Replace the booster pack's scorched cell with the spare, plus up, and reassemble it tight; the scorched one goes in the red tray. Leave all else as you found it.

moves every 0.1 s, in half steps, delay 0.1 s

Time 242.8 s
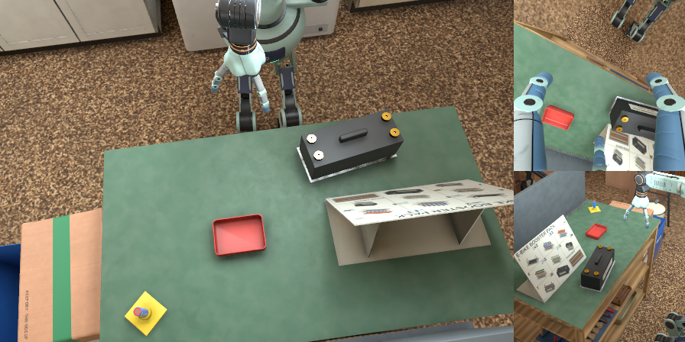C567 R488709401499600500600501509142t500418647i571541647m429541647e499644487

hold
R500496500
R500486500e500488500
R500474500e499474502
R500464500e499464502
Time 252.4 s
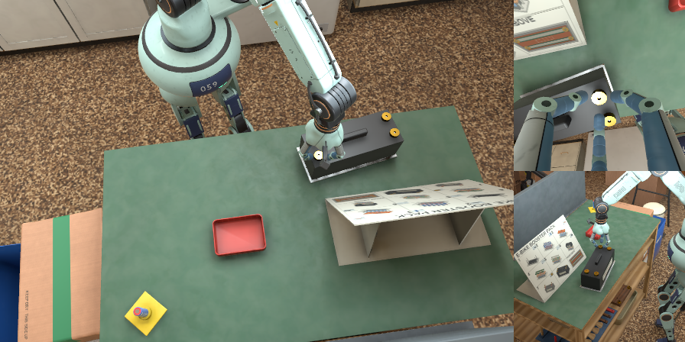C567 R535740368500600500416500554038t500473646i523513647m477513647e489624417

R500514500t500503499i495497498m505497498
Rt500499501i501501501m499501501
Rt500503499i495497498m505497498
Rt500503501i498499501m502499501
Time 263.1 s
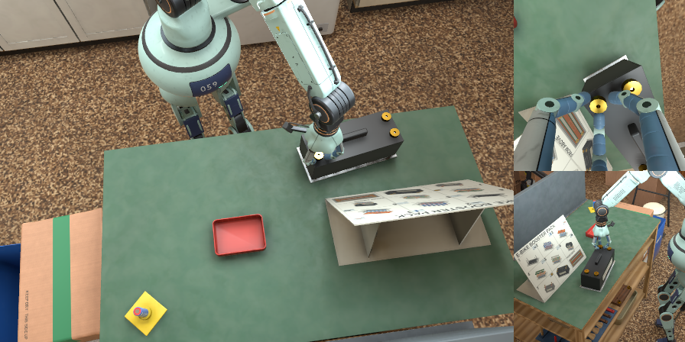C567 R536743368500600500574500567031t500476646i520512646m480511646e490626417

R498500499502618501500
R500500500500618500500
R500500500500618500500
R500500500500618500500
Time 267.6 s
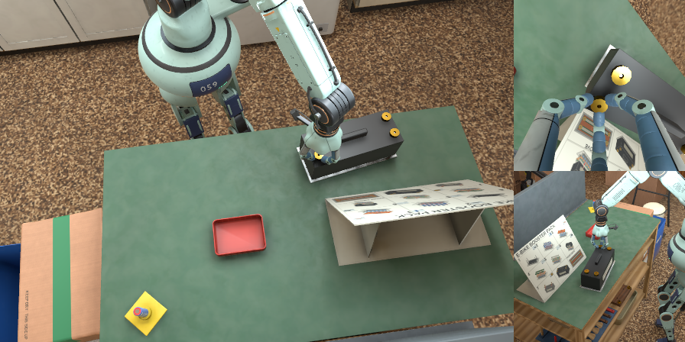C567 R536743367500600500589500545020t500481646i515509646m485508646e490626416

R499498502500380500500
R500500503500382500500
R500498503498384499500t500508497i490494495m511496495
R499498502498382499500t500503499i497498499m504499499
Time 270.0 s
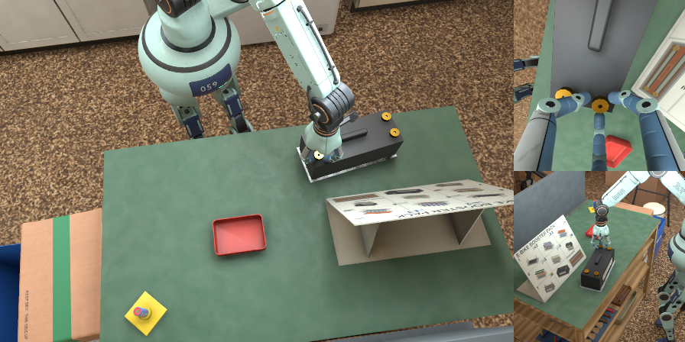C567 R535743368500600500494500400031t500476647i521512647m480512646e489625417

R500500500500618500500
R500500500500618500500
R500500500502616501500
R500500500502616501500
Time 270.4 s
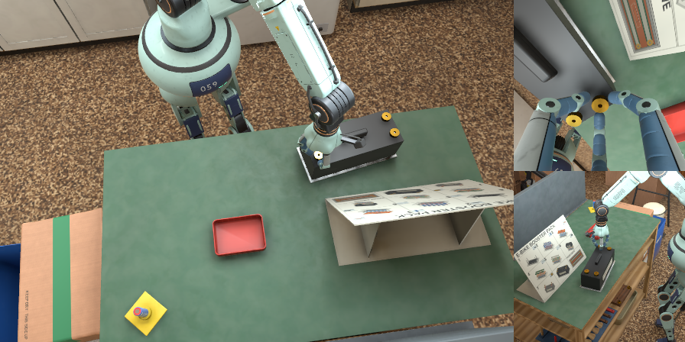C567 R535743368500600500413500451031t500476647i521512647m480512646e490626417

R500500500500618500500t500506500i495497500m504498500
R500500500500618500500
R500500500500610500500t500506500i495497500
R500500500500568500500t500501499i495497499m504497500
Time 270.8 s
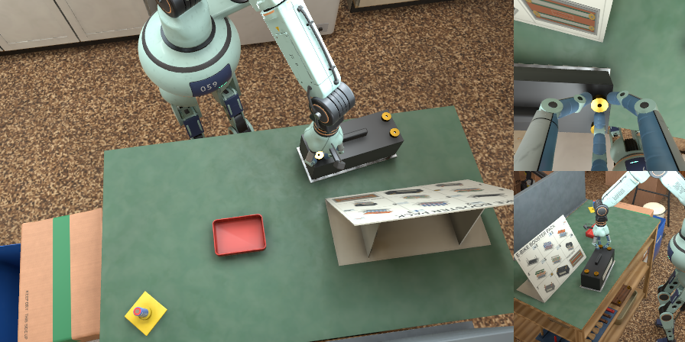C567 R535743368500600500404500527025t500480647i518510647m482511646e490626417

R499500502500524500500t500501499i499500499m504497500
hold
Rt500505498i494498497m503499498
R500500500500492500500t500509497i488495495m507497496
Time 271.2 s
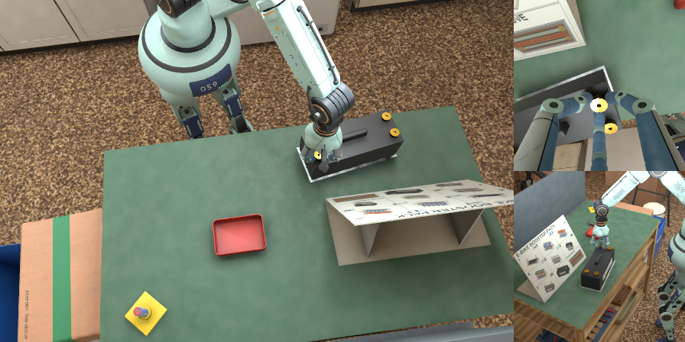C567 R535743368500600500416500555023t500480647i518509647m485509647e489625417

R500500500500450500500t500511496i487493494m508496495
R500500500500406500500i488493495
R502498501500386500500t500510496i488492494m510495495
R500498503500382500500t500511495i487491493m511494494
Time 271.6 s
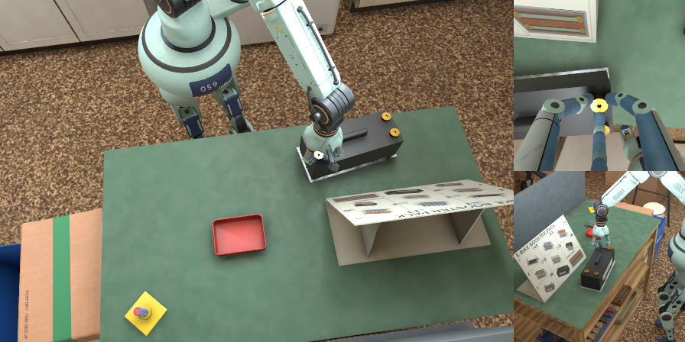C567 R535743367500600500402500521020t500482647i516509647m485509646e490626416

R499500502498384499500t500511495i485490492m513493493
R499498502498384499500
R499498502500384500500
R500498500500384500500
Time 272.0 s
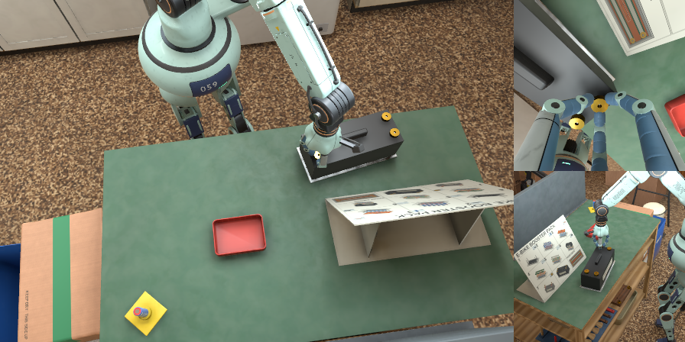C567 R535743367500600500431500428020t500482646i517509647m485509646e489625417

R500498500500384500500
R500498503500382500500
R500498503500382500500
R499498502500382500500
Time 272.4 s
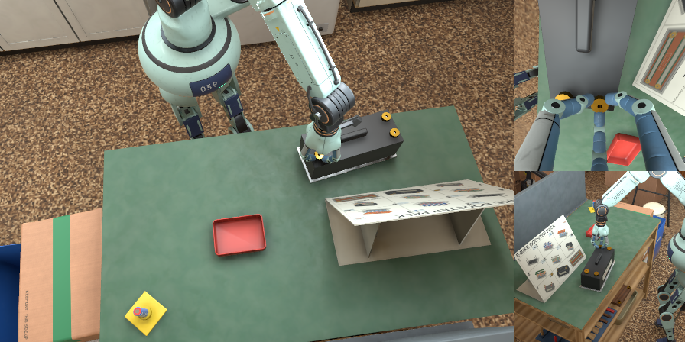C567 R535743367500600500512500401020t500483646i516509647m485509646e489625417

R500498500500382500500
R500498500500382500500
R499498502500382500500i487489492
R499498502500382500500
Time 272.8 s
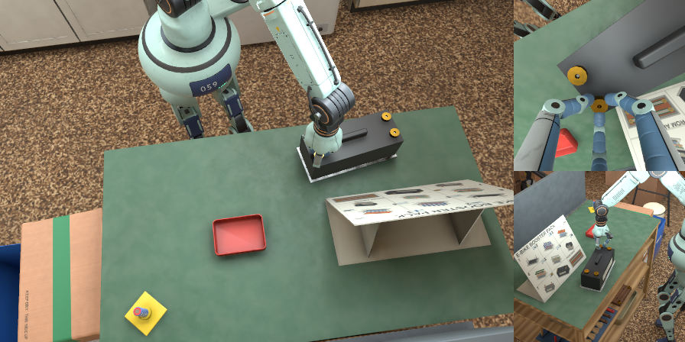C567 R535743367500600500579500438019t500483646i516509647m485509646e489626417

R502498501500382500500
R500498503498382499500
R499498502498382499500
R499498502500384500500i487491493m514493493
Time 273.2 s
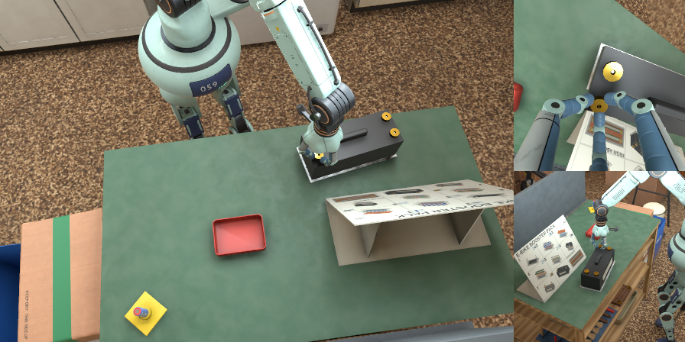C567 R535743367500600500594500534019t500482646i516507646m484509646e489625417

R502498501500382500500
R502498501500382500500
R499498502498382499500
R499498502498382499500t500509496i490494495m511495495
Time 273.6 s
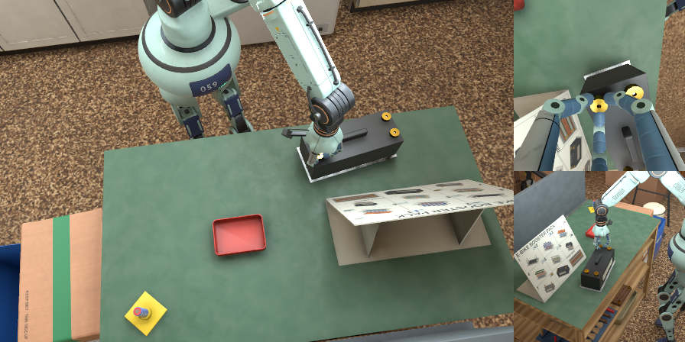C567 R535743367500600500543500590019t500482647i516507646m485508646e489626416

R500498503500384500500t500503499i497498499m504498499
R502498501500398500500t500499500i501501500m499501500
R500498500500482500500t500497500i503502500m497502500
R500500500500570500500t500496500i504502500m496503500
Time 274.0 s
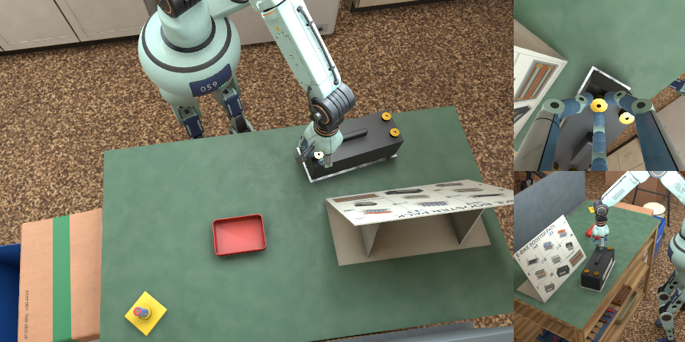C567 R535742367500600500460500592023t500480647i518508647m484509647e489626417

R500500500500608500500
R500500500500616500500t500498500i502502500
R500500500500616500500i501502500
R500500500502616501500m499501500
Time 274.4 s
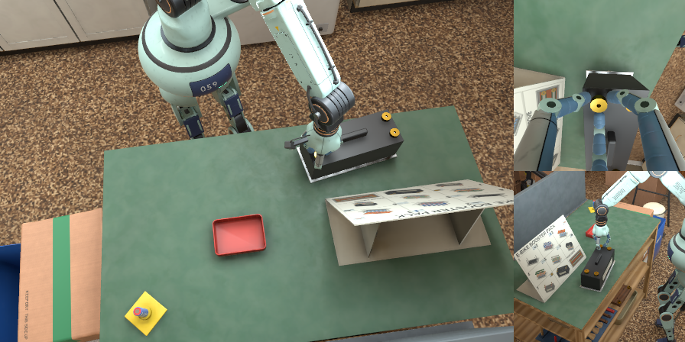C567 R535742367500600500528500596030t500477647i521510647m480511646e489625417

R500500500502618501500
R500500500500618500500i500501500
R500500500500616500500
R500500500502618501500
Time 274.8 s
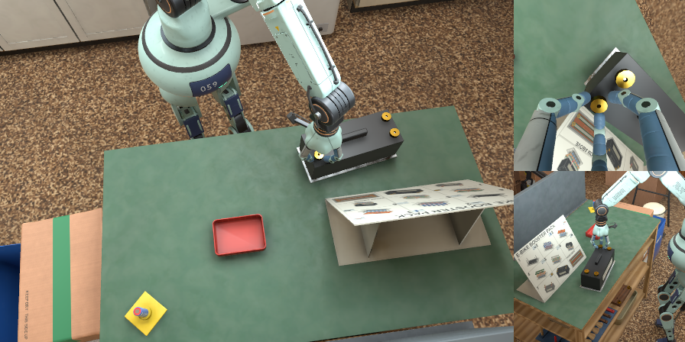C567 R535742367500600500592500539031t500477647i521511647m480512647e489625417

R500500500502618501500
R500500500500618500500
R500500500500618500500
R500500500500618500500t500506500i495497500m504497500
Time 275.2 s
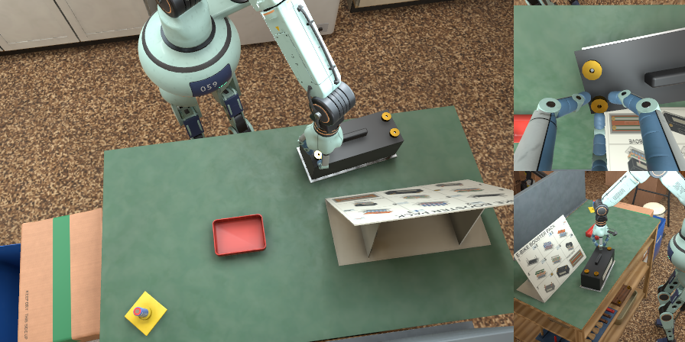C567 R535742367500600500582500442031t500477647i521512647m480512647e489625417

R500500500500618500500
R500500500500610500500t500506500i495497500m504497500
R500500500500566500500t500506500i494497500m504498500
R500500500500524500500t500503499i496499498m503498499
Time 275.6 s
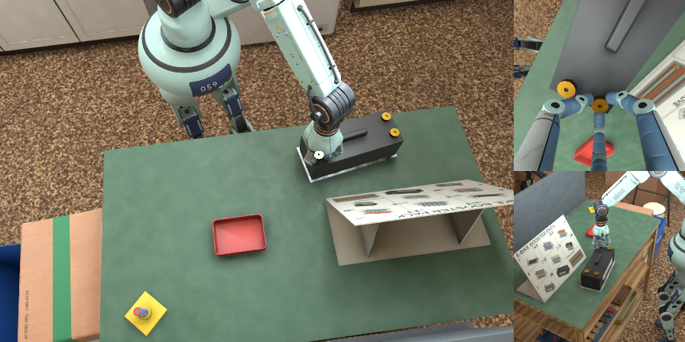C567 R535742367500600500514500401023t500482647i518509648m482510647e489625417

Rt500506497i491496495m507495496
Rt500508495i488494493m510493494
R500500500500492500500
R500500500500450500500i489495495
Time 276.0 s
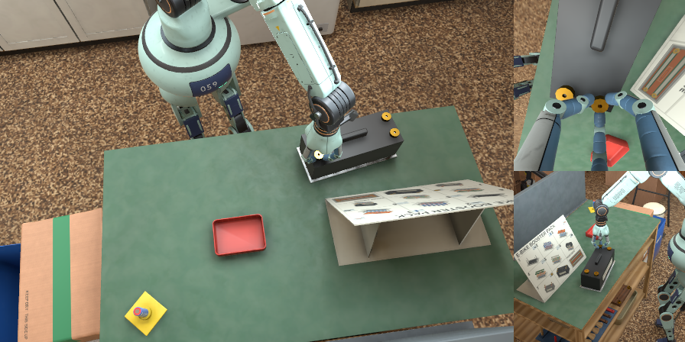C567 R535742367500600500509500400021t500483647i516509647m484510646e490625417

R500498500500406500500
R500498500500386500500i490493495m510494495
R500498500500382500500t500509496i489492494m512494494
R500498500500384500500t500510495i488491493m514493493
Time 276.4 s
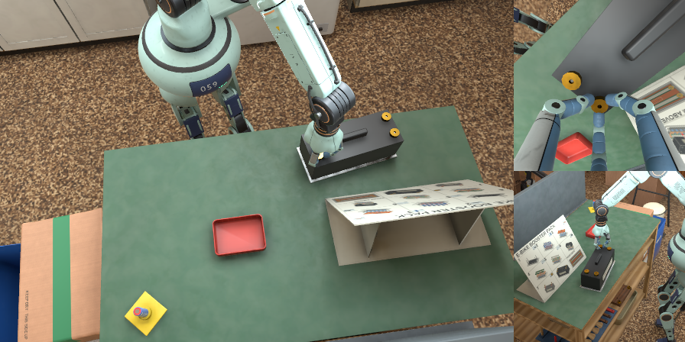C567 R535742367500600500572500431020t500483646i515510647m483509646e490626417

R500498500500384500500t500511495i487490493
R500498500500384500500
R500498500500382500500
R500498500500384500500i488491493
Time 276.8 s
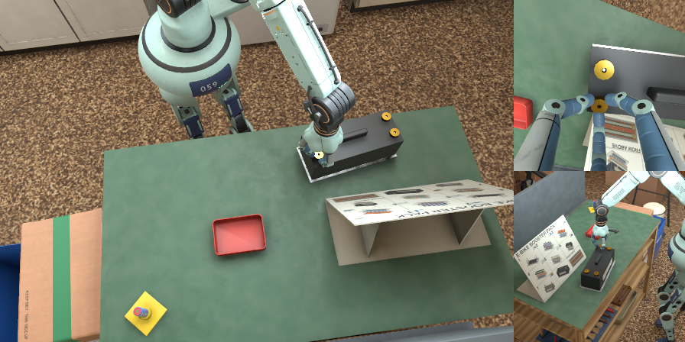C567 R535742367500600500600500502020t500483646i515509647m483509646e489626417

R502498501500384500500
R502498501498382499500
R500498503498380499500
R500496503500384500500
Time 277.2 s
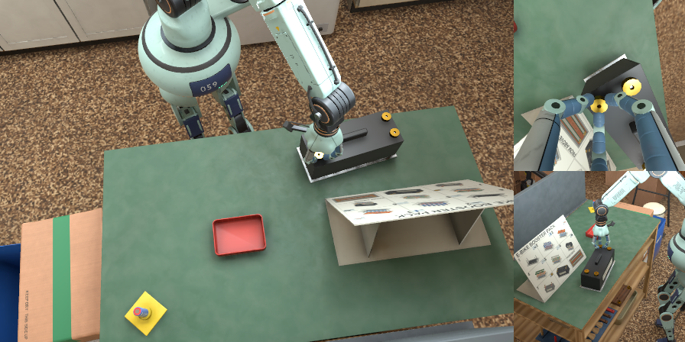C567 R535742367500600500552500586020t500483647i515509647m484509646e489625417

R502494501500384500500
R500494503500384500500
R499494502500390500500
R500498500500432500500
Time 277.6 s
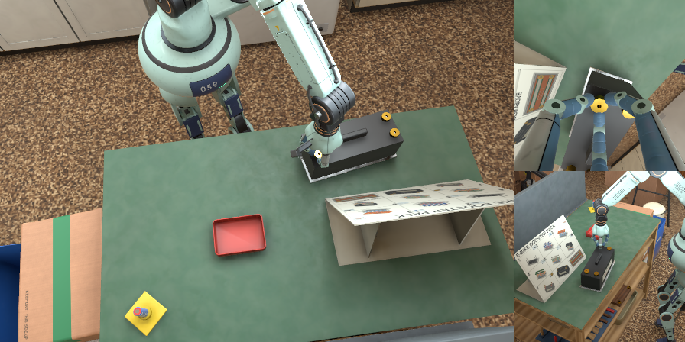C567 R535742367500600500476500597020t500483647i516508647m484509646e489625417

hold
Rt500510495i489492494m511494494
Rt500508497i491494496m509495496
R500498500500502500500
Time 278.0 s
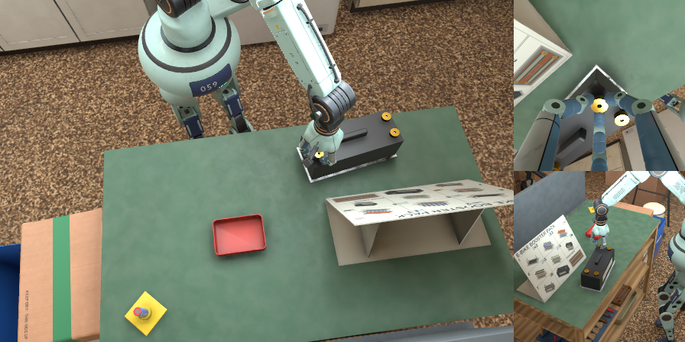C567 R535741367500600500449500586020t500483647i516508647m484509646e489625417

R500488500500512500500i491494495m508495496
R498476499500528500500t500509496i490494495
R488470489500550500500
R475470474500570500500
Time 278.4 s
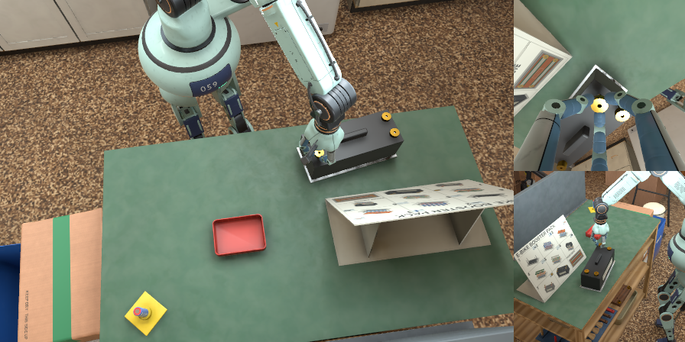C567 R535739367500600500458500591020t500482647i517508647m484509646e488624418

R457480451500590500500t500510496i489493494m509494495
R442494434502604501500t500511495i487492493m511493494
R437508431502610501500i486492492m512492493
R443516435500610500500
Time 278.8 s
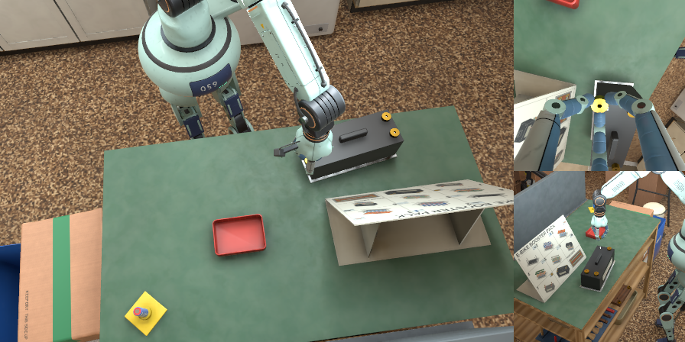C567 R525735356500600500532500595020t500483647i517508647m484509646e482624413

R454532448500612500500t500512495
R465550459500612500500i487492493
R479570474499612502500
R490584487499610502500
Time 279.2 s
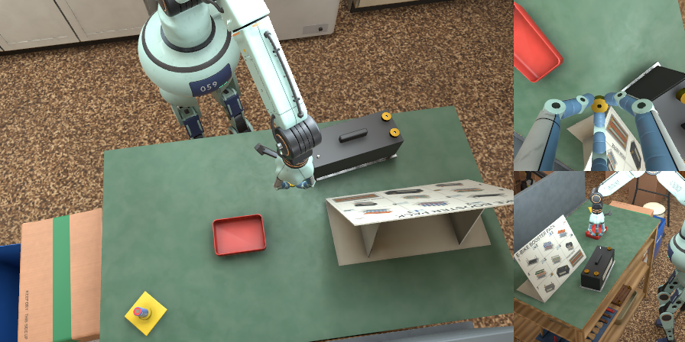C567 R515744345500600501593499537020t500483647i516508646m484509646e481631404

R495588496500602500500
R497584500500596500500
R500564500500570500500
R502544501500544500500
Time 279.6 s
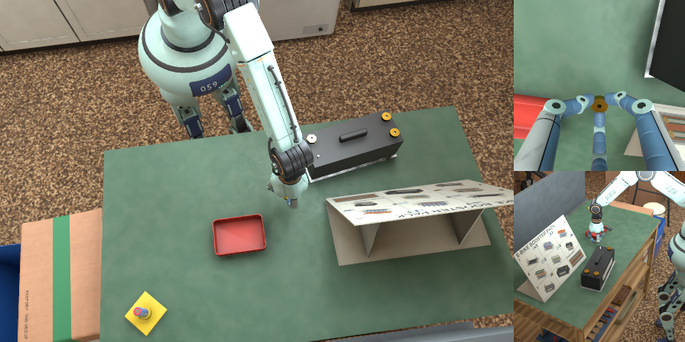C567 R514760344500600500596500470020t500483647i516508647m484509646e483639399

R499530502500522500500
R499522502t500510495i489493494m509493495
R500512500t500508496i491494495m507494496
hold
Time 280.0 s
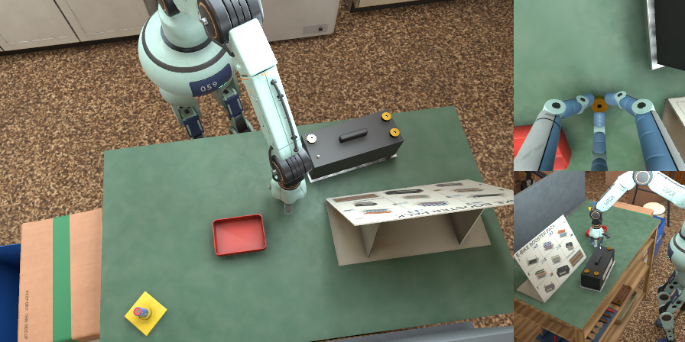C567 R514769344500600501587500451020t500483647i516508647m484509646e485644396

R500500500498500499500t500509496
Ri491494496
hold
Rt500507497i493495497m506496497
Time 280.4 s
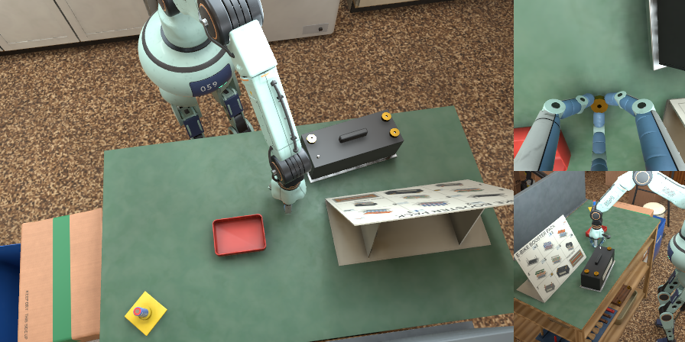C567 R514769344500600500587500451020t500483647i516508646m484509646e485643396

Rt500502499i498498499m502498499
Rt500499500i501500500m499501500
Rt500497500i503502500m497501500
Rt500495500i504502500m496502500
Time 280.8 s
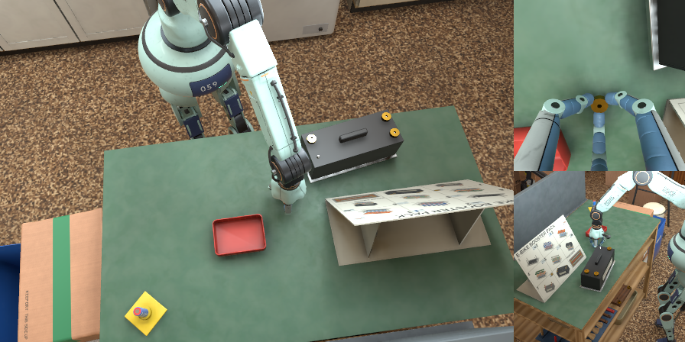C567 R514769344500600500587500451022t500482647i517509647m483509646e485643396

Rt500490499i507505499m492505500
Rt500492500i505504500m495503501
Rt500496500m497502500
hold
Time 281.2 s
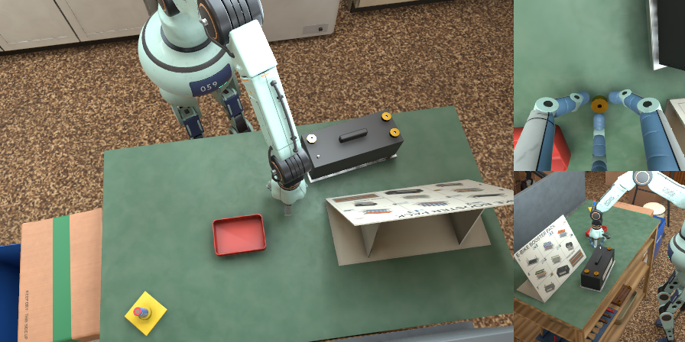C567 R514769344500600500587500451038t500472646i523513647m476513647e485643396

hold
R500498500
R500486500
R500470500500504500500
R500454500502526501500
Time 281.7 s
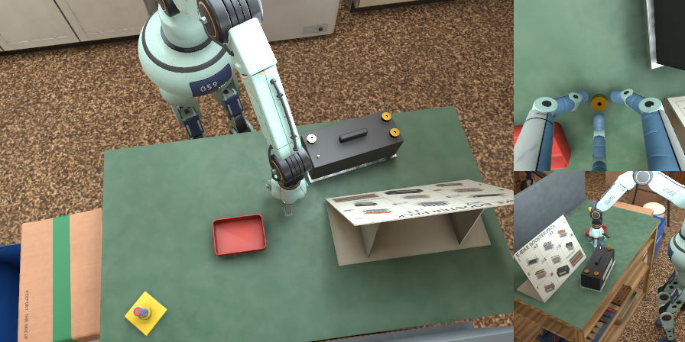C567 R514767344500600500587499451039t500473647i524514647m476513646e485643397

R500442500502554501500
R500430500500582500500
R502420501500600500500
R504420505502606501500
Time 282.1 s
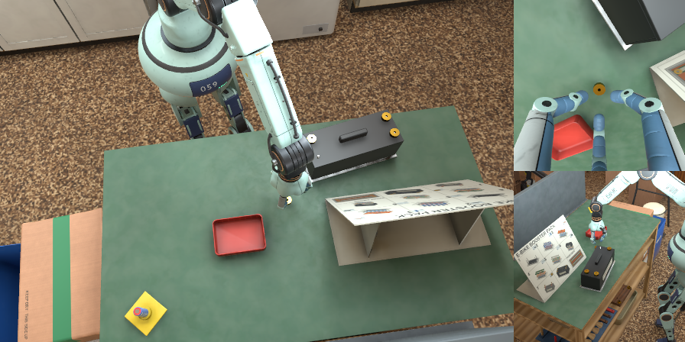C567 R514753344500600500554499416039t500473647i524514647m476513646e482635401

R504428511502606501500
R512440521500610500500
R517452535501610498500
R520466547503608500500
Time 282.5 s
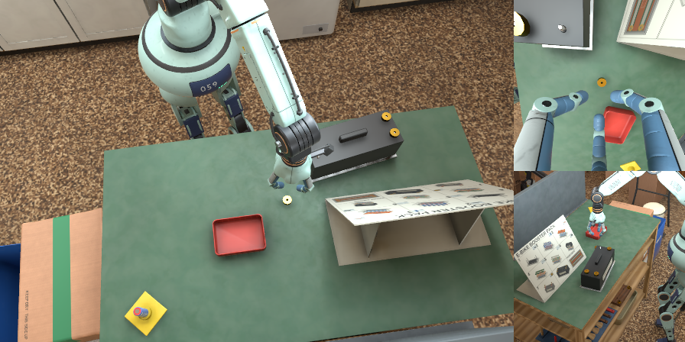C567 R516738348500600499475499403039t500473647i524514647m476513646e480626408

R525476556502610501500
R531488565500610500500
R534496575500610500500
R534500578503608500500
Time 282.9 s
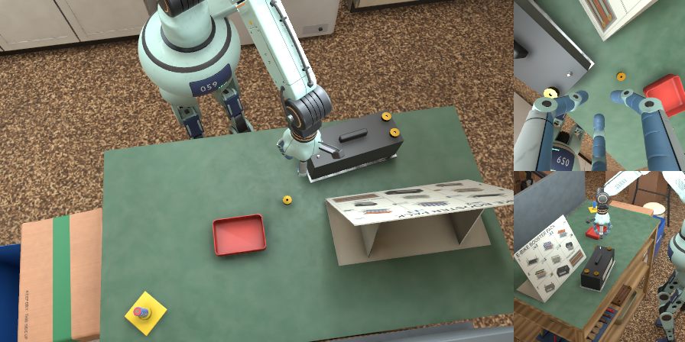C567 R522733361500600499411500454039t500473647i524514647m476513646e480620416

R536500576503606500500
R533500569500598500500
R527502557500586500500
R515508536503562500500
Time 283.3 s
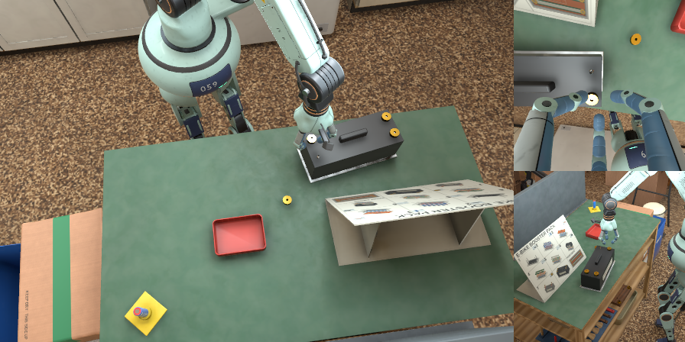C567 R530734377500600499404500527039t500473647i524514647m476513646e483616425

R506512515503538500500
R502508501500516500500
R500504500
hold
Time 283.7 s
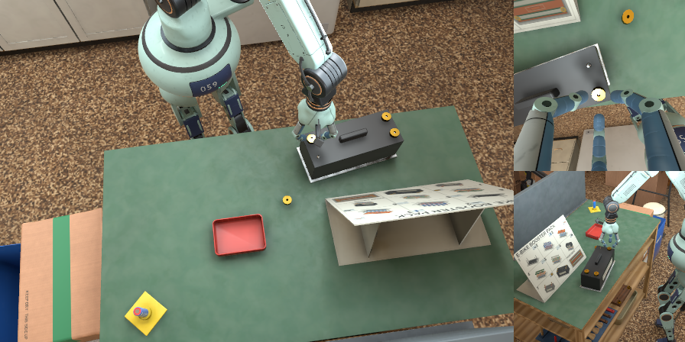C567 R531735380500600500414500551039t500473647i524514647m476513646e484616426

hold
hold
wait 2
R500508500
R501518498t500503500i497498500m503499500
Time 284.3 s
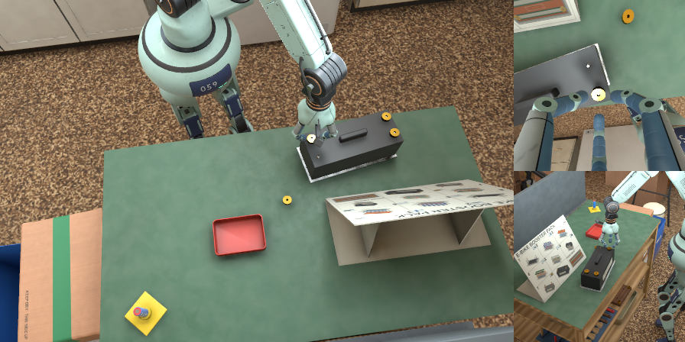C567 R531736381500600500414500550039t500473647i524514647m476513646e484616426

R501524498t500504499i495497498m504498499
R501526498t500503500i497498500m503499501
R500524500t500503499i495497498m504498499
R500520500t500499500i501501500m499501500
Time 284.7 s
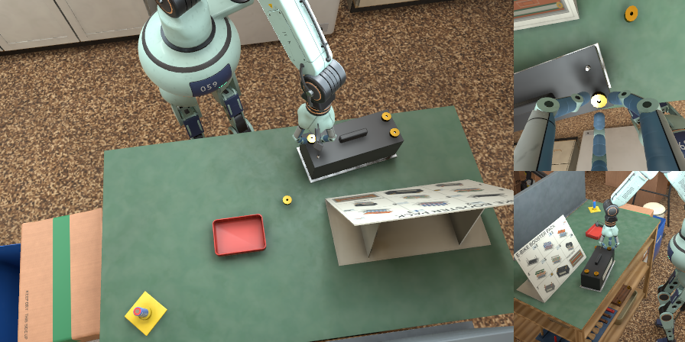C567 R531741380500600500414500550031t500476646i520512646m479512646e486618424

R500510500t500500501i501501500m499500500
Rt500499501i502501501m499501501
hold
Rt500506500i497498501m504498501
Rm504497500
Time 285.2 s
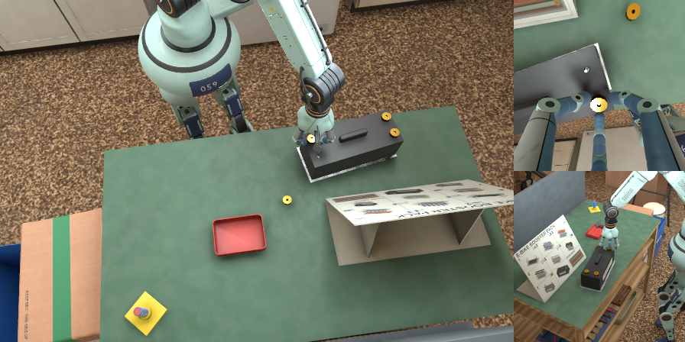C567 R531743380500600500414500550032t500476647i521512646m479512647e487619423

Rt500506500i496498500m505497500
Rt500500499i495497500m505497500
Rt500500499i495497500m505497500
Ri498499499m501500499
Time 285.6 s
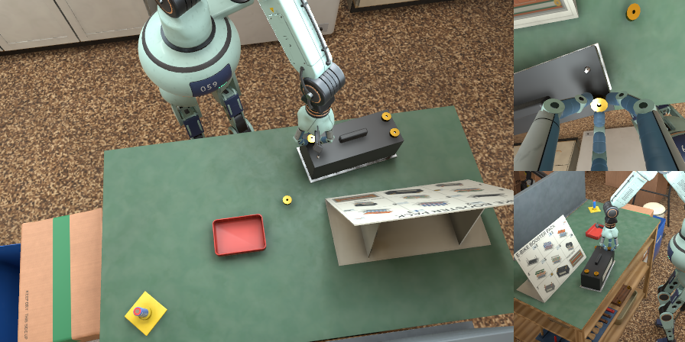C567 R531743380500600500414500550023t500479647i516509647m484509648e487619423

Rt500507498i495498497m506497497
Rt500511496i490495494m511494494
Rt500514495i486493493m515492492
hold
hold
R499500502t500511495
Rm514491492
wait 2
R499500502500452500500
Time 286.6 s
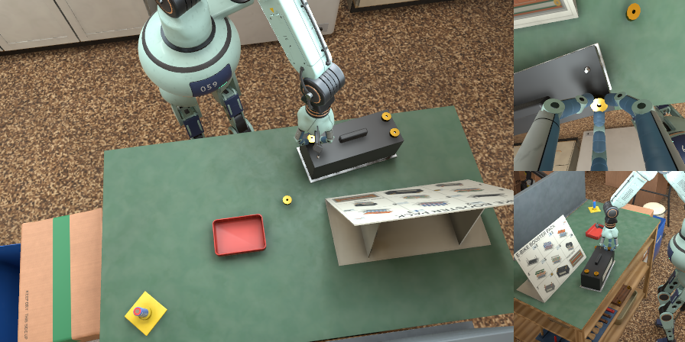C567 R531743380500600500414500550020t500482647i515509646m485509647e487619423

R500500500500402500500
R500500500500382500500i488491493m515494492
R500498500500382500500t500509496i492490494m514498494
R500498500500384500500t500510495i491488493m516498493
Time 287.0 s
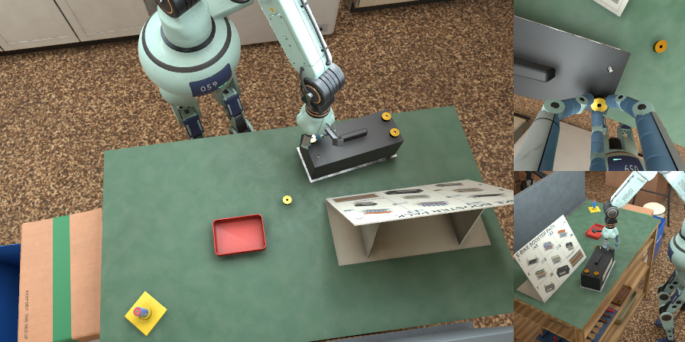C567 R531743380500600500402500482019t500482646i514511646m484505646e487620423

R500500500500382500500t500511495i490488493
R500500500500382500500i489488493
R500498500500384500500
R500498500500380500500
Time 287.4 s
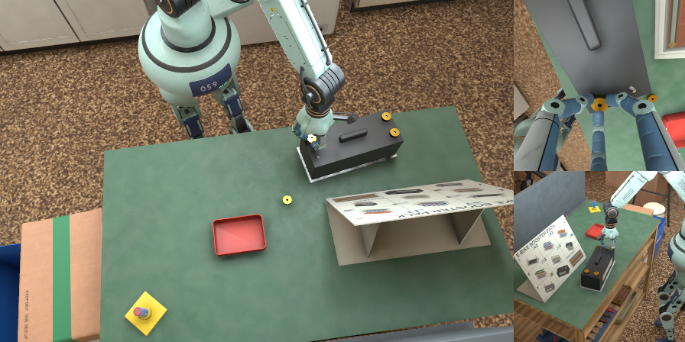C567 R531743380500600500452500412019t500482646i515510646m485507646e487620423

R500500500500384500500
R500498500500384500500
R502498501500384500500
R502500501500384500500i489487493m515497493
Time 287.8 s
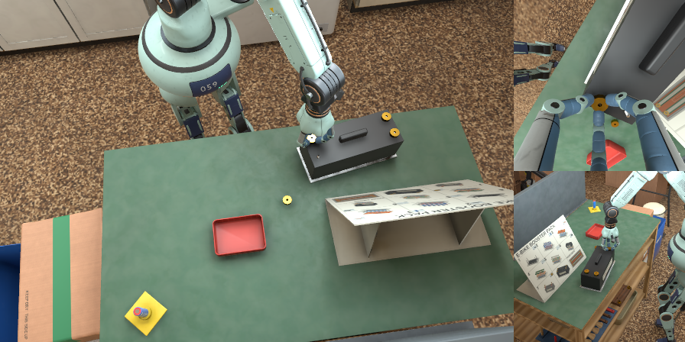C567 R531743380500600500539500408019t500482646i515510646m485508646e487619423

R502498501500384500500
R500498503500382500500
R500500503500382500500
R500500503500382500500
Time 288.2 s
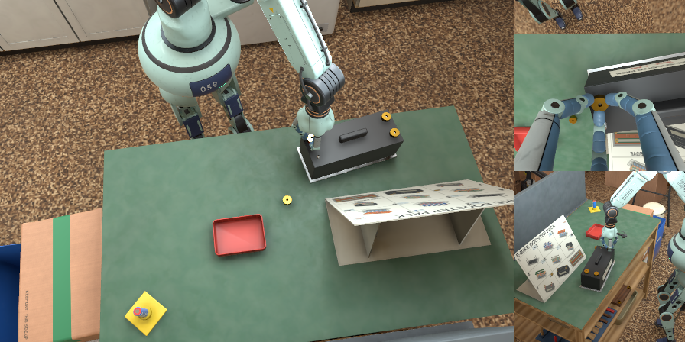C567 R531743380500600500596500473019t500482646i516509646m485508646e487619423

R500498503500384500500
R500498503500382500500t500510496i488488492m515497493
R498500503500382500500
R498498503500384500500
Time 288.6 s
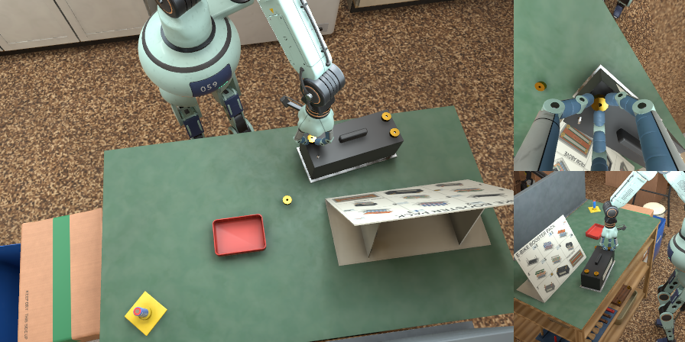C567 R532743380500600500574500567019t500482646i516509646m485508646e487620423

R498498503499382502500
R498500503497382500500
R496498502500382500500t500508496i491491494m511497495
R497498500500382500500t500503499i497497499m504499499
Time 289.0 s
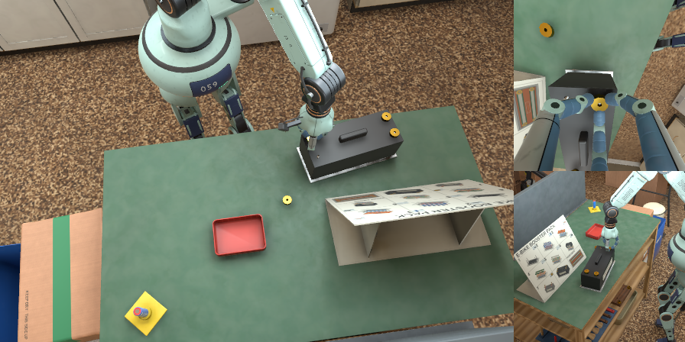C567 R532743380500600500505500600019t500482647i516509646m486508646e487619423

R497500500500398500500t500499500i501501500m499501500
R497498500500482500500t500497500i503501500m497502500
R497500500500570500500t500495500i504502500m496503500
R497500500500610500500i504502500
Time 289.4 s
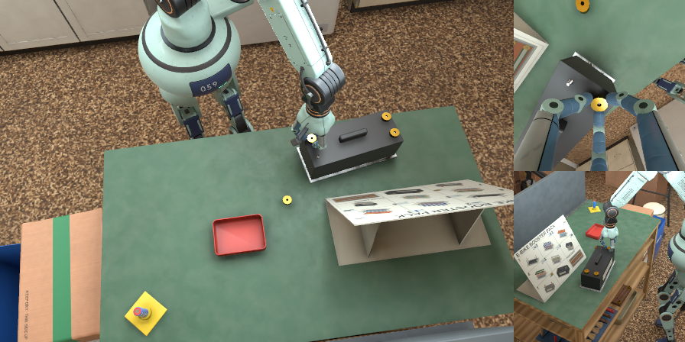C567 R531743380500600500468500595024t500479647i518510647m483509647e487619423

R500500500500618500500i502501500m497502500
R500500500502618501500
R500500500502618501500
R500500500500616500500
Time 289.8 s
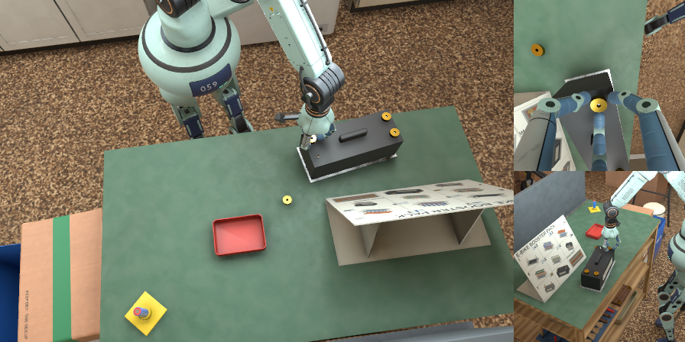C567 R531743380500600500554500584031t500476647i520512647m480511647e487619423

R500500500500616500500
R500500500500618500500
R500500500500618500500
R500500500500616500500
